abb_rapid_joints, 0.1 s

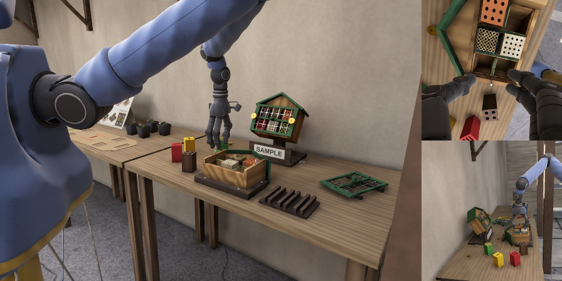R joints 11 123 -17 132 -66 21 -29, 428 -588 158, -2 -1 -100, -92 39 1, 58, tips 0 -41 176, 15 40 179, -15 39 178. Torso joints 590. Base. Camera -648 -688 480, 95 12 -28, 13 -99 -1
MoveAbsJ [11.2,122.7,-17.4,131.9,-65.9,20.7,-29.2], vmax, fine, tool0;
g_MoveTo 58.1;
Set_thumb [0.0,-40.8,176.3];
Set_index [15.2,40.1,178.5];
Set_middle [-15.2,39.5,178.2];
Set_torso [589.8];
Set_base [0.0,0.0,0.0];

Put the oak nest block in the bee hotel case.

MoveAbsJ [4.6,121.9,-8.5,134.5,-65.4,20.0,-25.5], vmax, fine, tool0;
g_MoveTo 58.7;
Set_thumb [0.0,-41.1,176.3];
Set_index [15.2,40.5,178.6];
Set_middle [-15.2,40.6,178.2];
Set_torso [590.7];
